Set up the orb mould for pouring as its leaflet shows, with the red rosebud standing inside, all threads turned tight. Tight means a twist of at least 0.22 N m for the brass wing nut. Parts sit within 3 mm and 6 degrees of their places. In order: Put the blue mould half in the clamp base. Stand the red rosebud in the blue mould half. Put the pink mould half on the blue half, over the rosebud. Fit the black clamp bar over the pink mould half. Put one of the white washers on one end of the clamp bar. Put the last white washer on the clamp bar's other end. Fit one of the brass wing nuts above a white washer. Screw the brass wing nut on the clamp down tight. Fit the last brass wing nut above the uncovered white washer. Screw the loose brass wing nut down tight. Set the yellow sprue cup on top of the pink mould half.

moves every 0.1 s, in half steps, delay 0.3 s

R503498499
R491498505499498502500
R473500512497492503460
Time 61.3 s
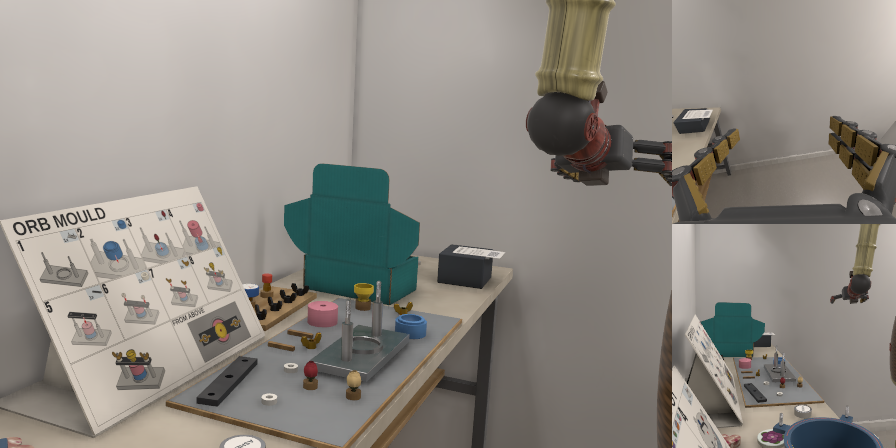C511 R618530514564529571577485438132e587407453

R449510524491486505460
R427524534489478506460
R415532538485472509460
R412536539481468509461
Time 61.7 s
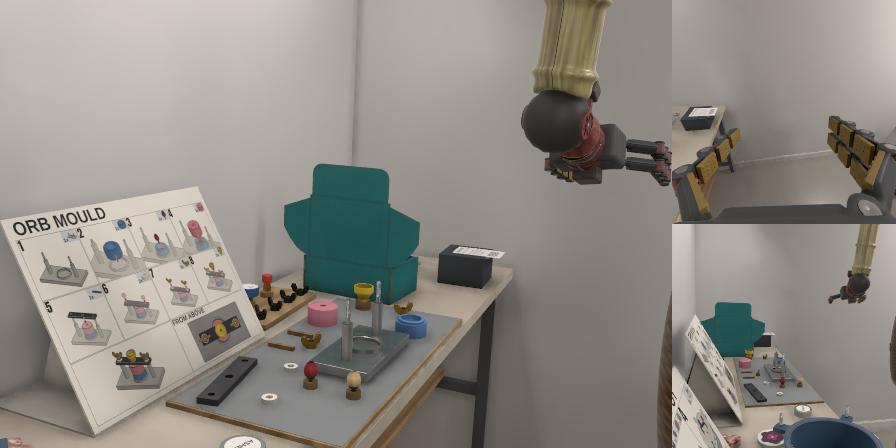C511 R614530516561531573579485441127e587406452

R416534538481466509500
R422534536480466511500
R425534533480466511500
R426536531480466511500
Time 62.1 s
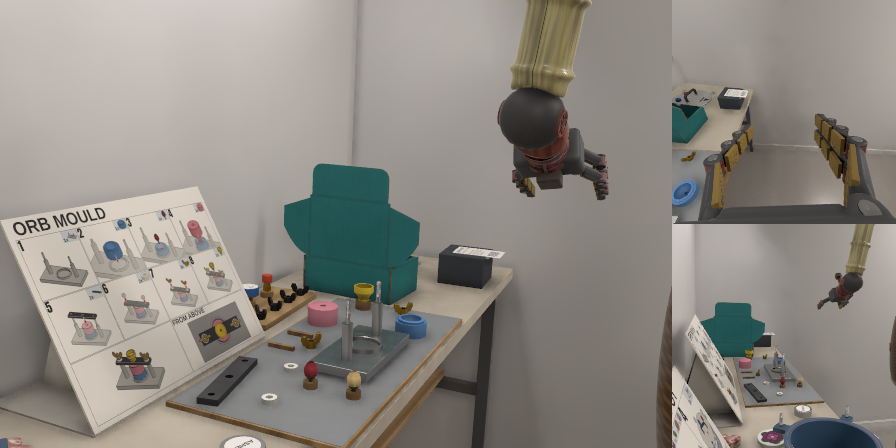C511 R593539525541544580591484462087e585407453

R424536531478466510500
R424536531478466510500
R423536533478468510500
R423540533479468508500
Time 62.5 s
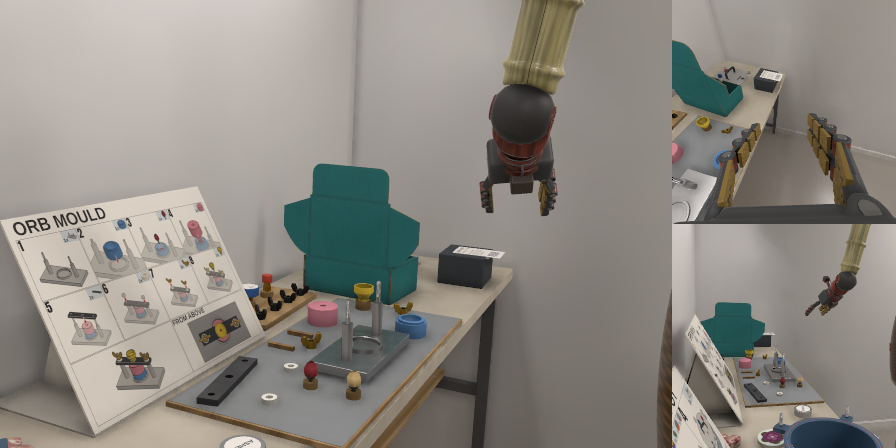C511 R579546531521556580598486483076e586407455

R420542535477468508500
R418546535476468510500
R421544534479472508500
R434542528484476506500
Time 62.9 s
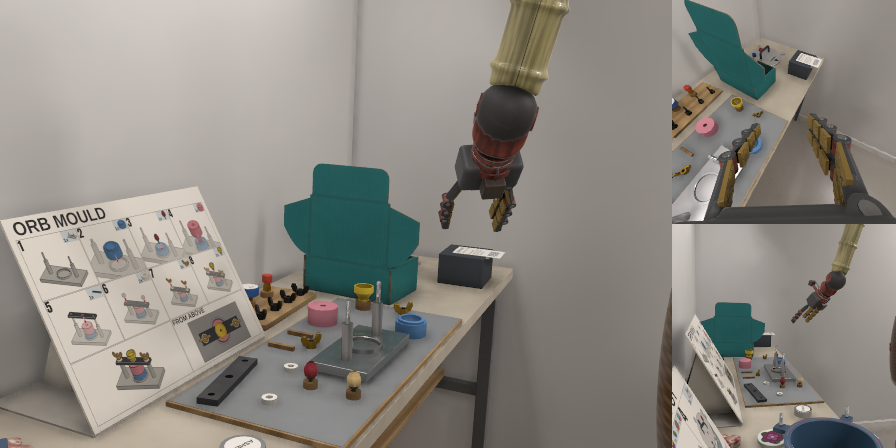C511 R562555538501568573599491508076e587409460

R450534520489482506500
R472526510492490503500
R490516504495496502500
hold
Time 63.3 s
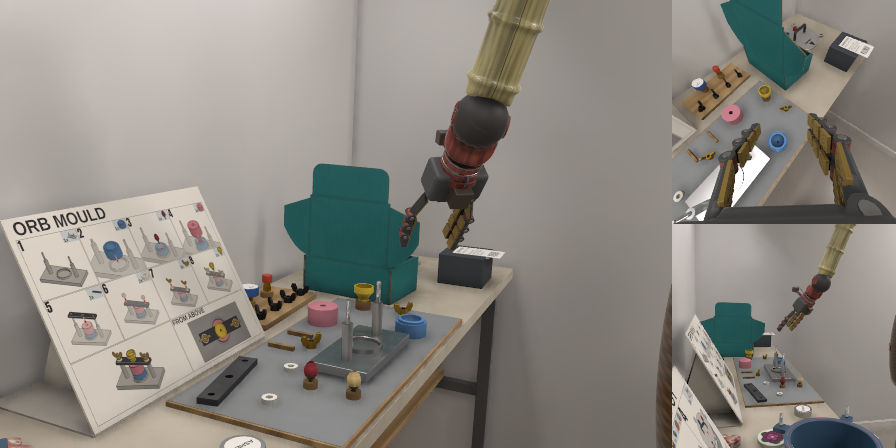C511 R544565546484578561596498527076e585417469

hold
hold
hold
hold
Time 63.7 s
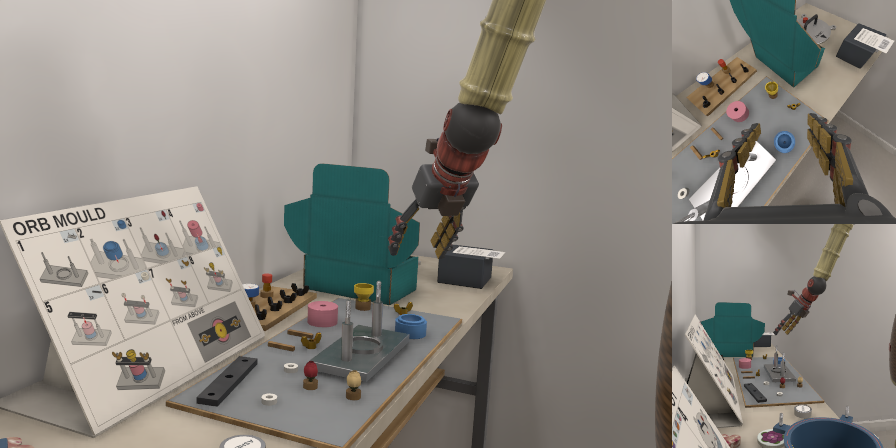C511 R542568547482579559596500529076e585419470

hold
R504494500
hold
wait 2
R503500499
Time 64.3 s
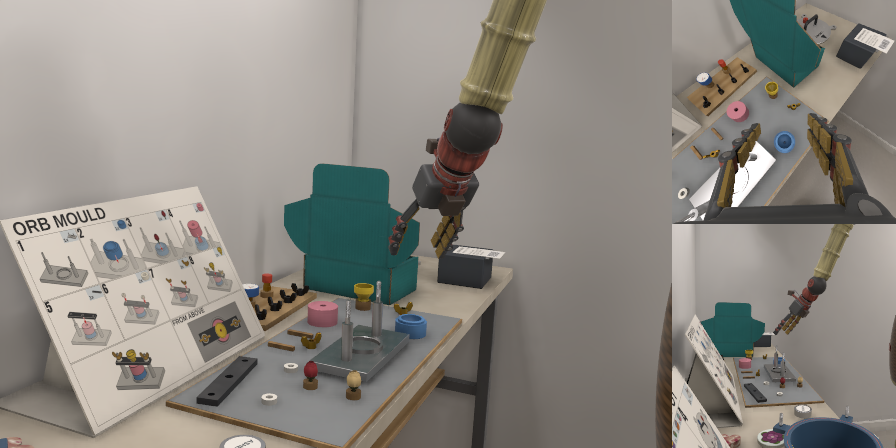C511 R543568547482579559596500529076e585419470

R503512499
R503530499
R501560498
R501586498502498501500
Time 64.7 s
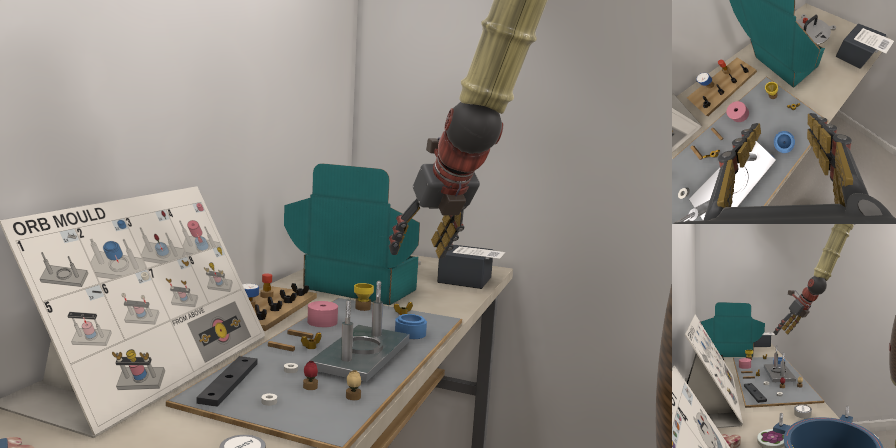C511 R543569547482579559596500529076e585420471

R502592496
R502578496
R502552496
R503532497499500502500
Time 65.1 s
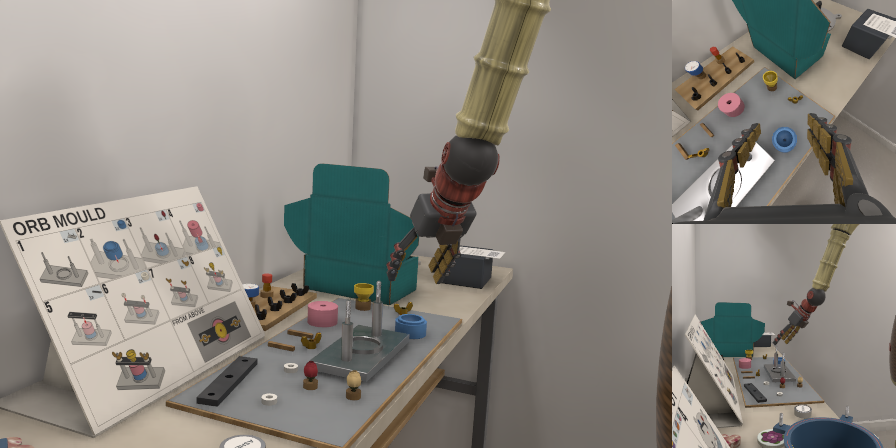C511 R542585547482579559595499530076e581433475

R505514498
hold
hold
hold
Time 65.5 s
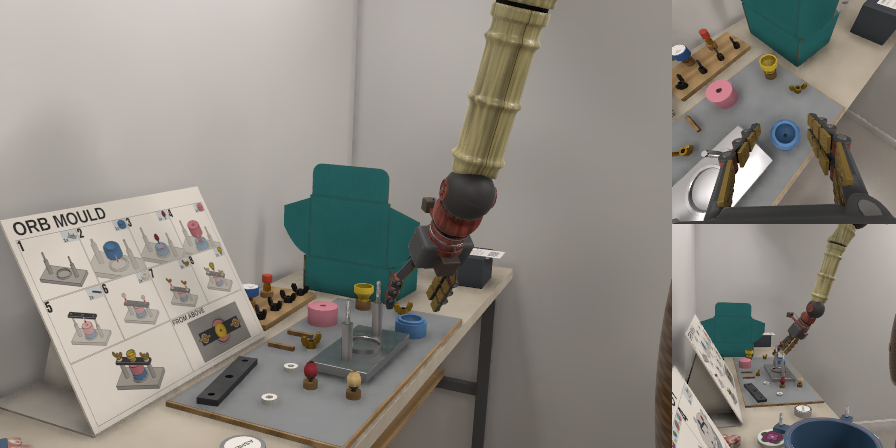C511 R542594546482579559595500530076e579441477

R502508501
R502520501
R503528499
R503524499
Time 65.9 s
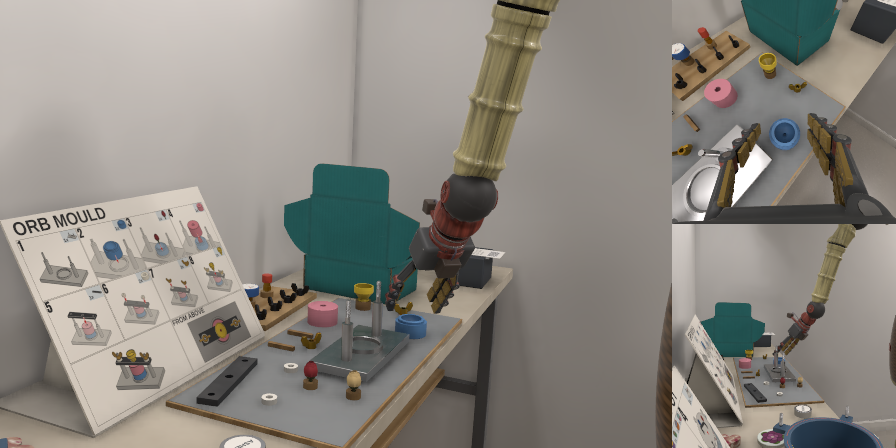C511 R542594546481579559595500530076e579441477

R503518499
R503512499
hold
hold
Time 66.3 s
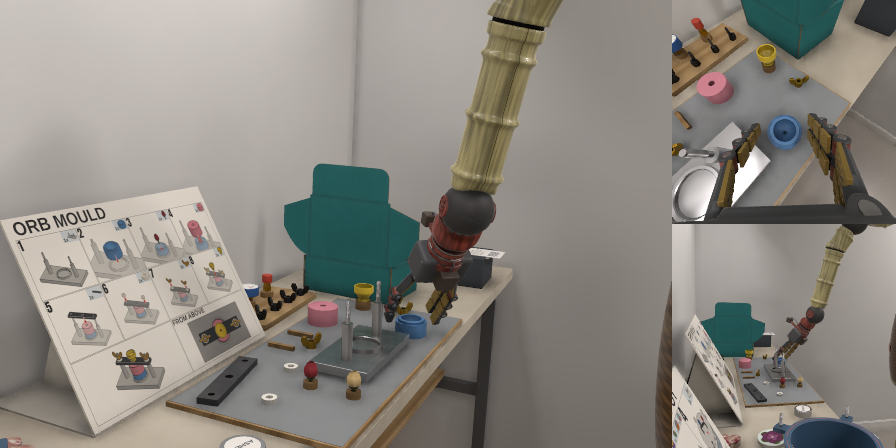C511 R542600546481579559595500530076e578446479

hold
R503496499500500500473
hold
hold
hold
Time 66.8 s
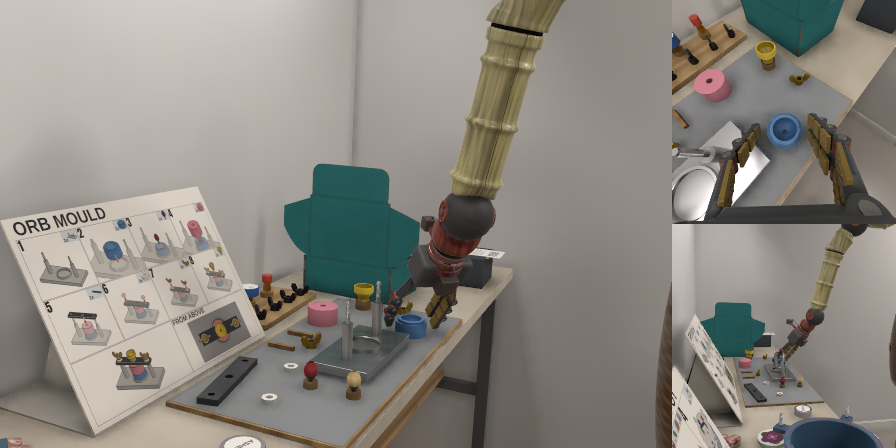C511 R542601546481579559595500530076e578447479

hold
hold
R503498499
hold
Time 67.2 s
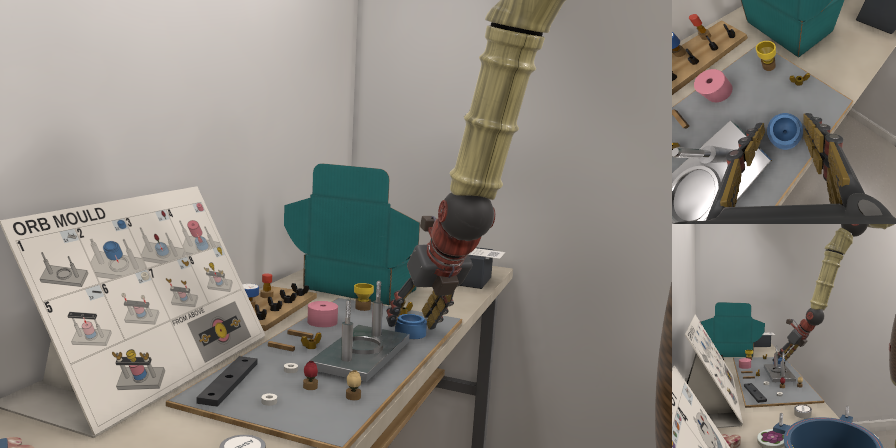C511 R542601546482579559595500530060e577447479

hold
hold
hold
hold
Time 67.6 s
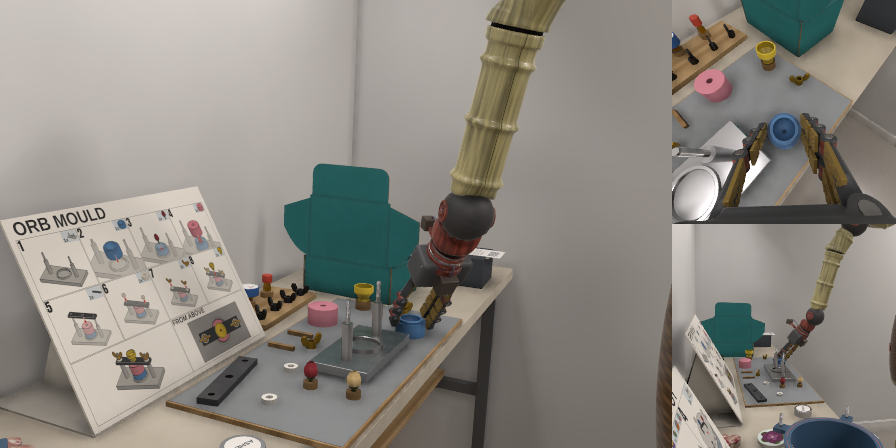C511 R542601546482579559595500530054e577447479

R503480497
R505460493500502500500
R505434483500508500500
R508420466500512500500
R503412451500514500500
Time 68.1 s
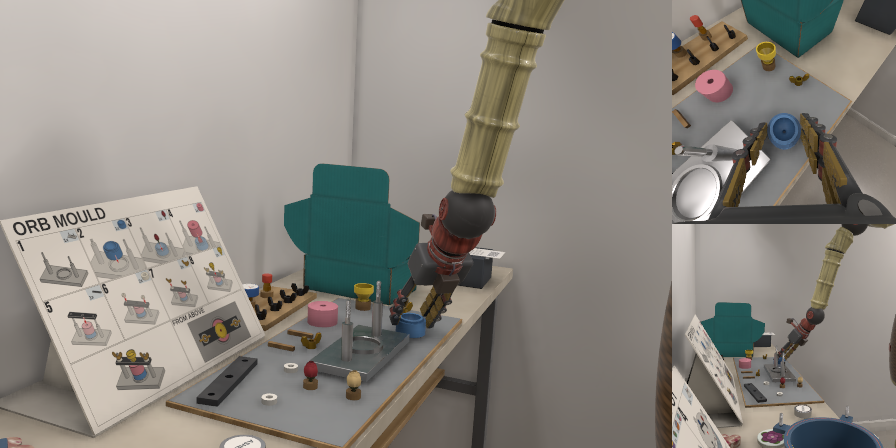C511 R542599546482579559595500530053e578447479

R495416439500516500500
R481426431500518500500
R466436431501520498500
R449452435499520497500
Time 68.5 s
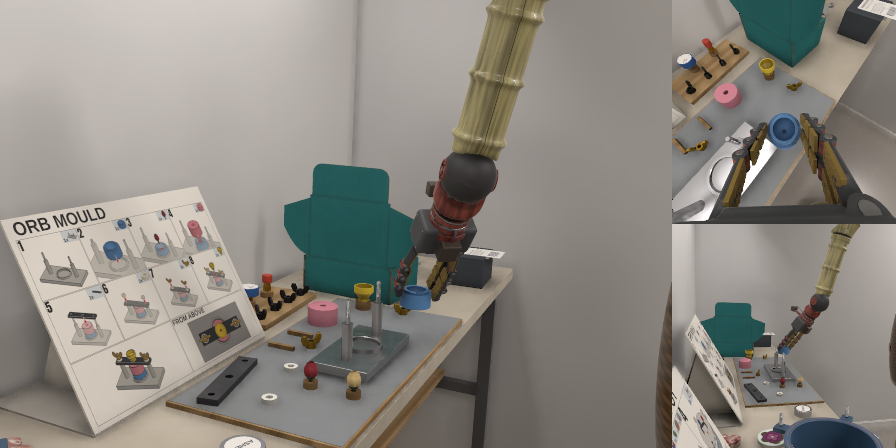C511 R542581536487579560598500520053e577428468

R436470440498520499500
R430498451499518502500
R429524461500516500500
R441552475500514500500
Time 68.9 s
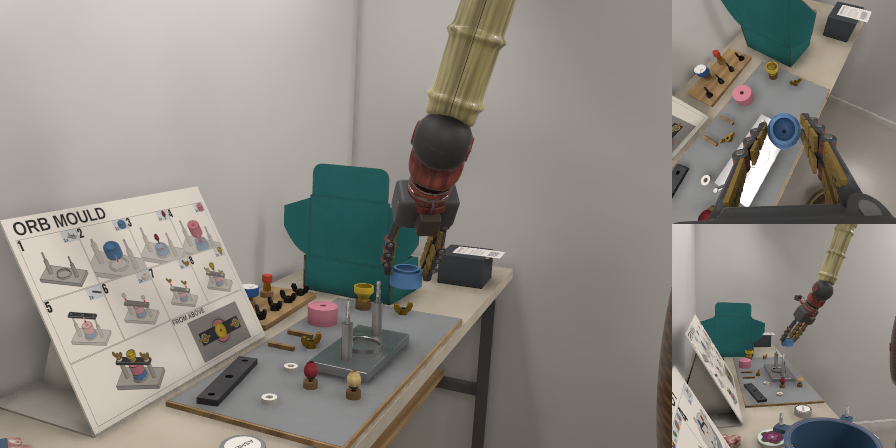C511 R534571524496579562600499508053e571420459

R456570486499512502500
R475574492501510503500
R489562495501508503500
R499544497
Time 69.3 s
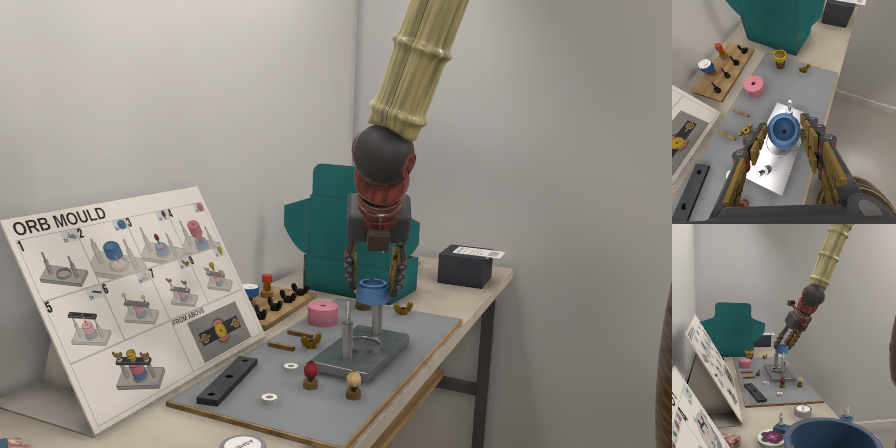C511 R519581517504579561600499494053e555431454

R503528499499502502500
R504512500
hold
hold
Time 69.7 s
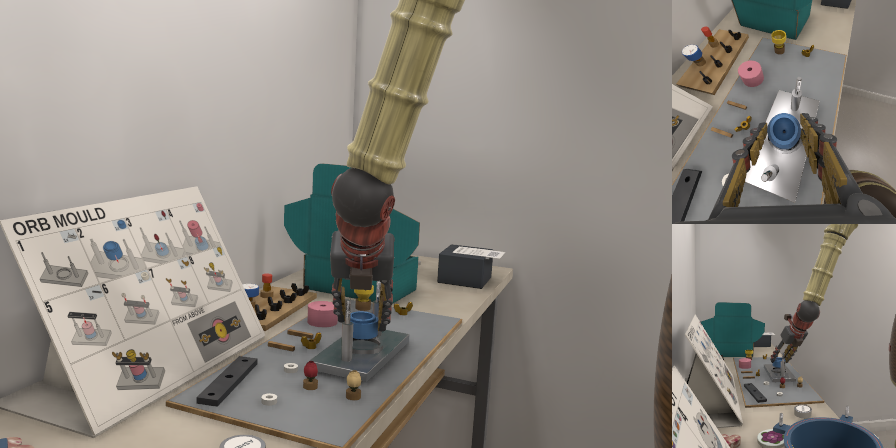C511 R517591517506579562600500490053e551440454

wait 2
R503498499
R504502500
R505504498
R505506498
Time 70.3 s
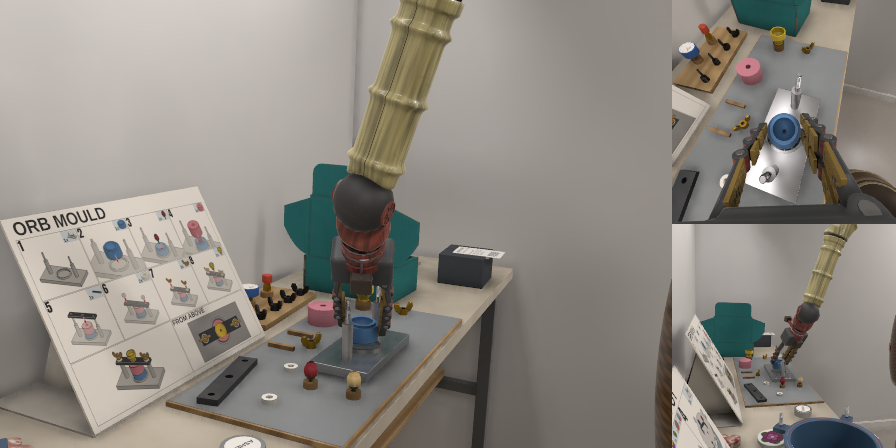C511 R517593517506579561599500490053e550442455

R504506500
R504506500
R503506499
R503506499
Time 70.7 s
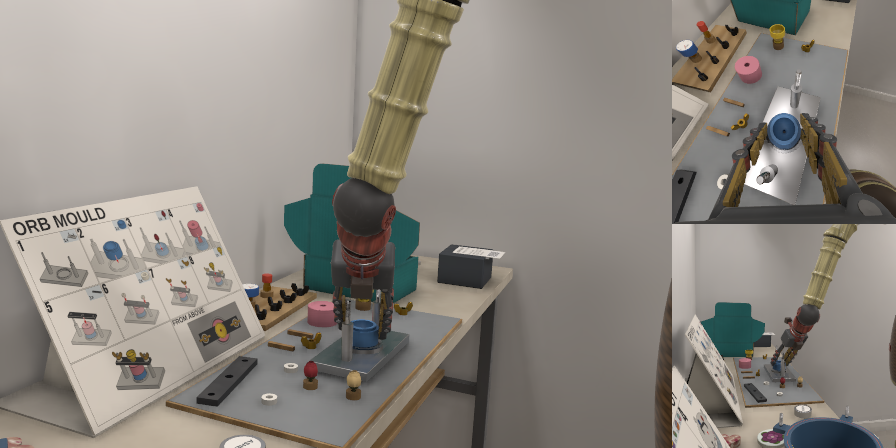C511 R518595517506579561599500490053e550443455

R503504499
R503500499
hold
hold
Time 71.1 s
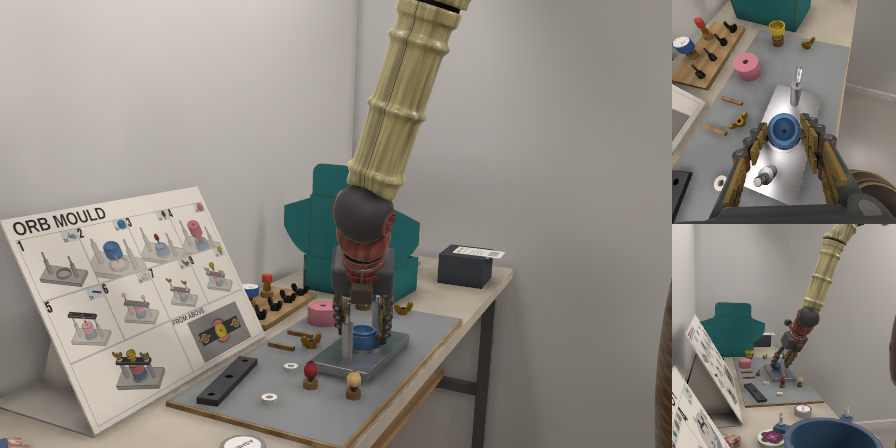C511 R518596517506579561599500490054e549445455

R503496499
hold
hold
hold
hold
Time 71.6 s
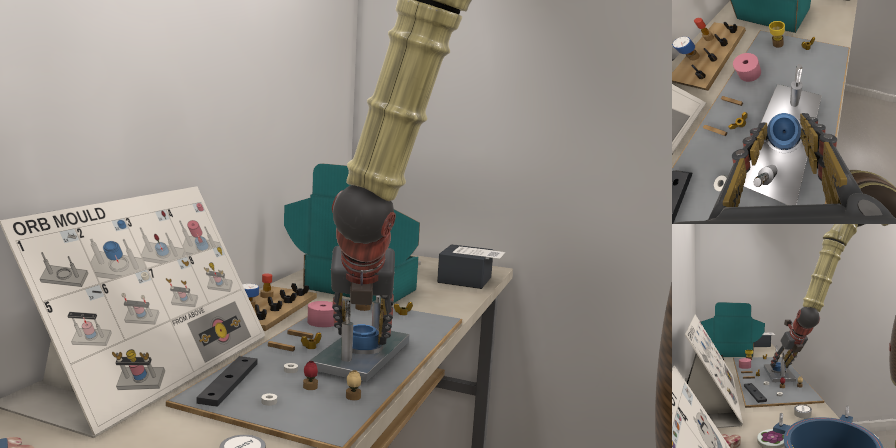C511 R518596517506579561599500490054e549445455

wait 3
R503496499500500500511
hold
hold
R504496500
hold
hold
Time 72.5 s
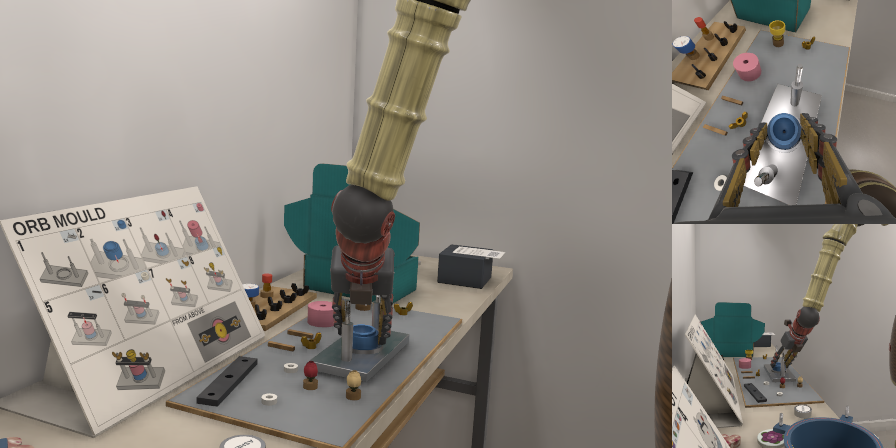C511 R518596517507579561599500490053e549445455

hold
hold
hold
hold
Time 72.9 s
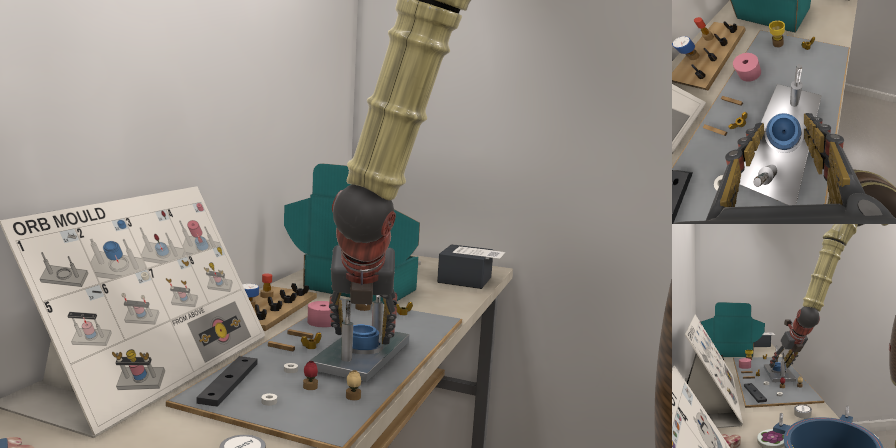C511 R518596517506579561599500490065e549445455

R503482499
R503462499497500501500
R499434493488500502500
R495418485480500502470
R482414471472500504500
R471426455469498502500
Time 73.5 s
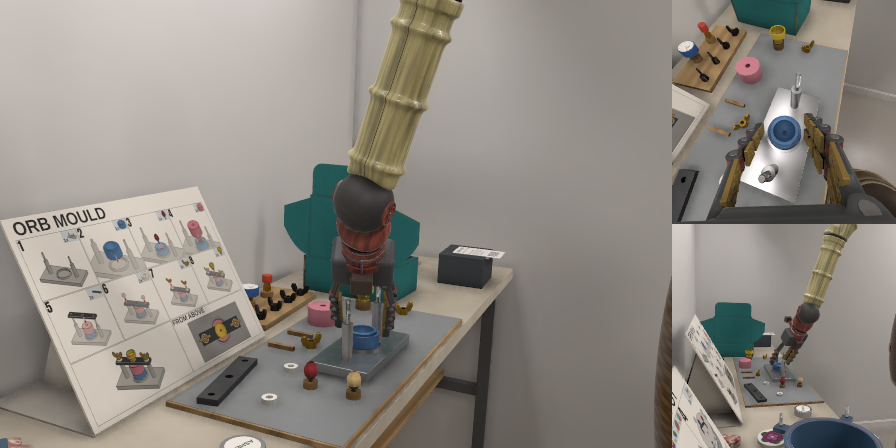C511 R518592516506580560599500490065e550441455

R460448442466498503500
R453472432464498502500
R449496426464500504500
R449514426464500504500
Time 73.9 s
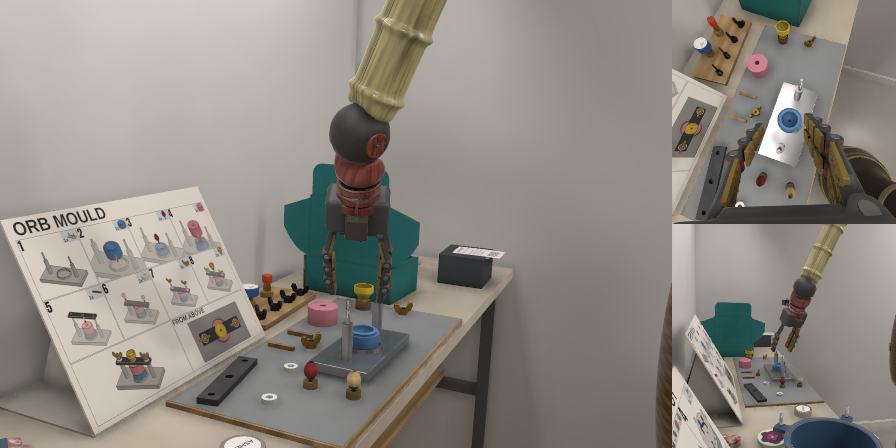C511 R513576509504590544600500491064e556424454

R455536431464498504500
R461552438466498503500
R475562457472498504500
R487560475479498504500
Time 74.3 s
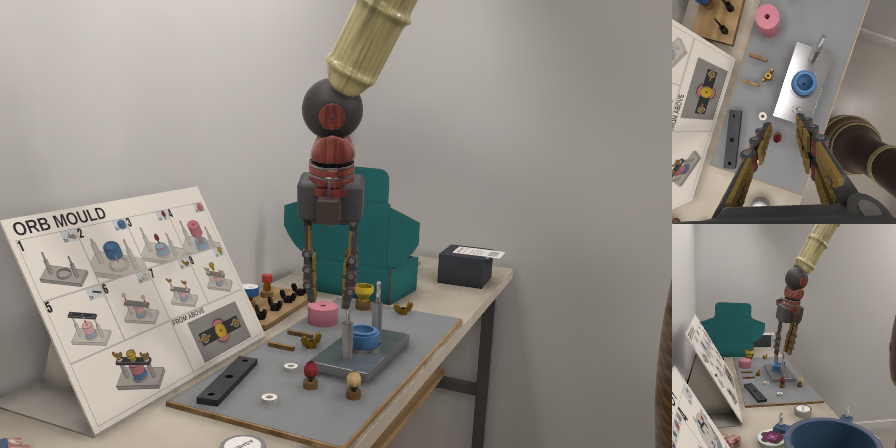C511 R502576494502598520600500491035e554420453

R498546488486500503500
R502530494
R503512497
hold
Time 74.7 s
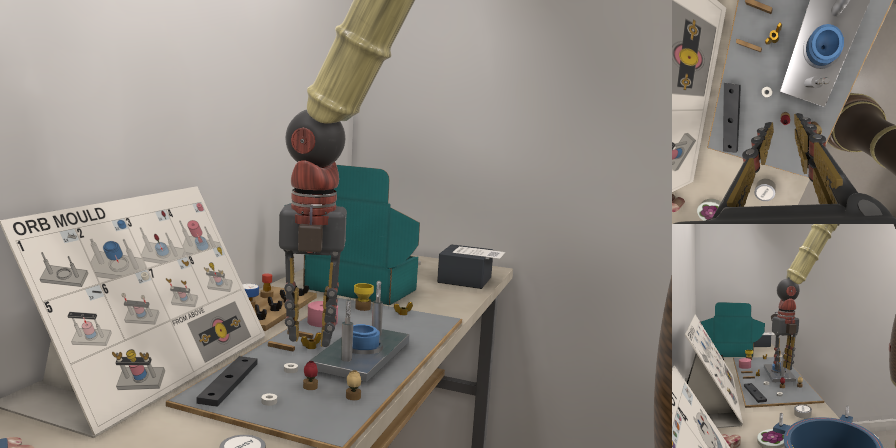C511 R497589487501600502600500492035e548430457

hold
hold
R504508500
R507518499497498501500
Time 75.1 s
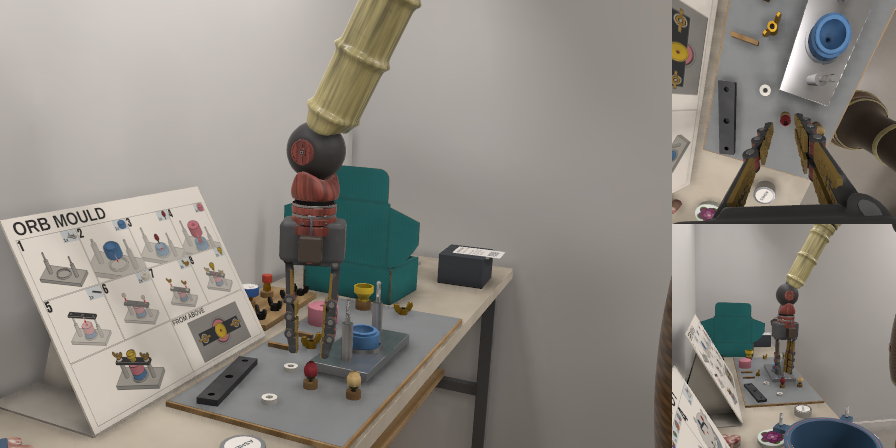C511 R497592486500600501600500491035e547434458

R507524499
R503522499
R503516499
R503510499
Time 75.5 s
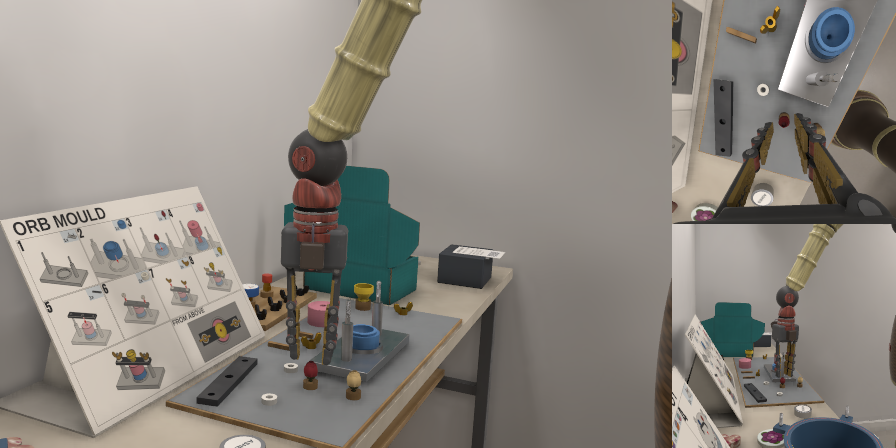C511 R497595486500600499600500492035e547436459

hold
hold
R503496499500500500483
hold
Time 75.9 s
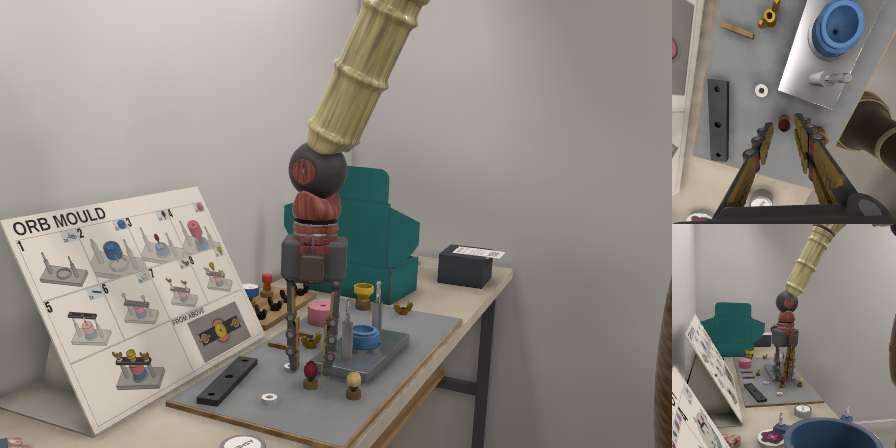C511 R497599486500600499600500492035e546439460

R503496499
hold
hold
hold
hold
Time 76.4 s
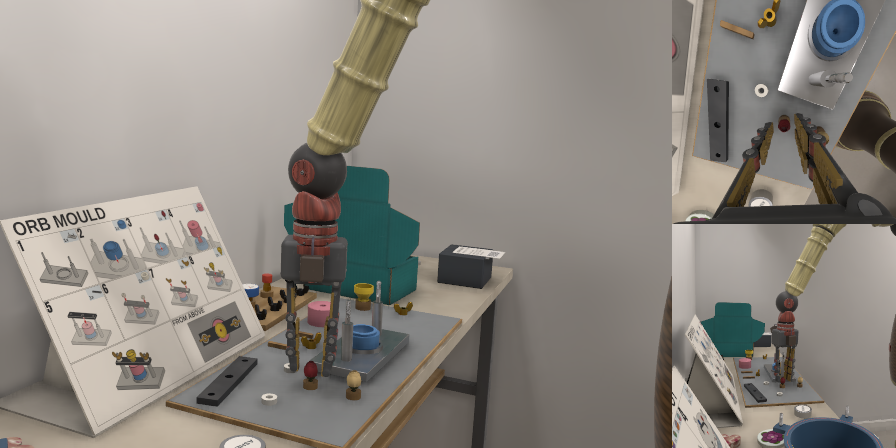C511 R497599486500600499600500492035e546439460

hold
hold
hold
hold
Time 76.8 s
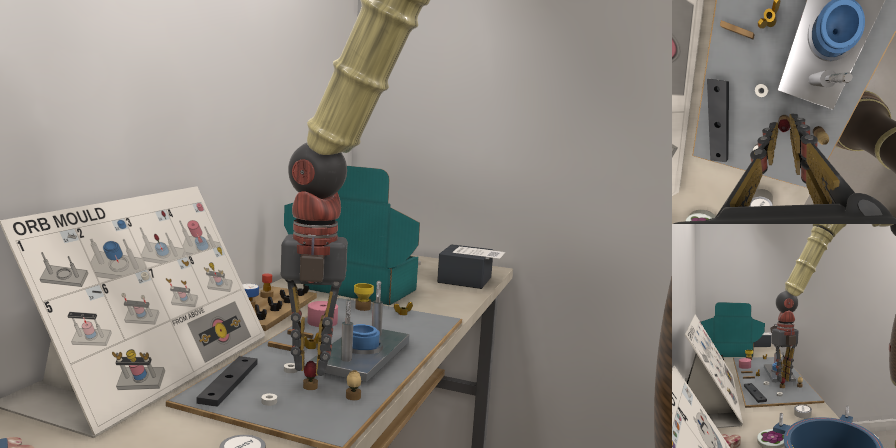C511 R497599486500600499600500492019e546439460

hold
R504476500
R504454502
R498428514
R496416531500502500500
R497412553
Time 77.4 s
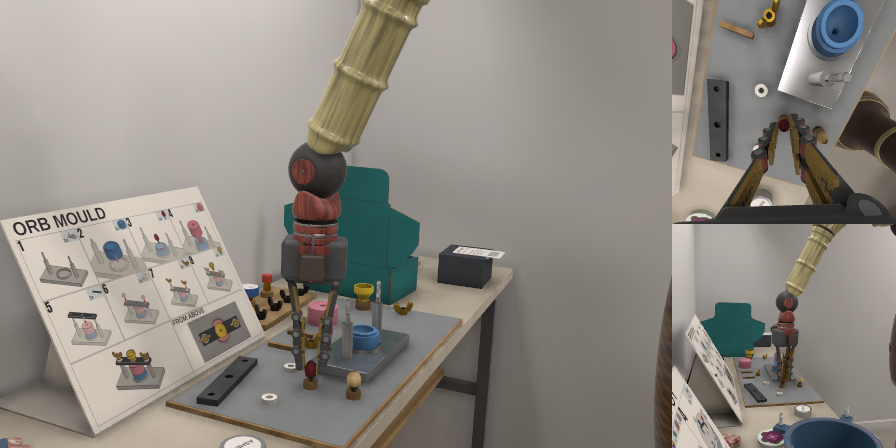C511 R497596486500600499600500492018e547436459

R504422571500502500500
R519438582
R536452585500502500500
R559472575501502498500
